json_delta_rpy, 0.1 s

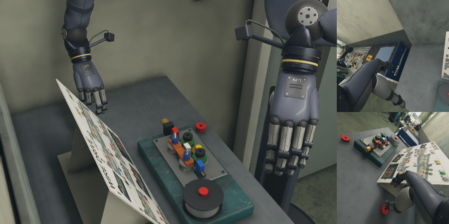R 181 -588 990, 3 -3 -100, 73 69 1, 48, tips 15 15 124, 23 78 125, 6 78 125, -10 40 66, -21 39 59. L 503 -78 1239, 0 0 -100, -100 0 0, 96, tips 15 12 123, 21 -106 124, 4 -106 125, -13 -107 122, -28 -104 102. Camera 1074 -126 1739, -76 -20 -62, -26 97 0

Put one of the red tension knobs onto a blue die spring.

{"right": {"position": {"x": 2.3, "y": -11.9, "z": -12.0}, "rotation": {"roll": 0.1, "pitch": 0.4, "yaw": -0.5}, "grip": 0.51}}
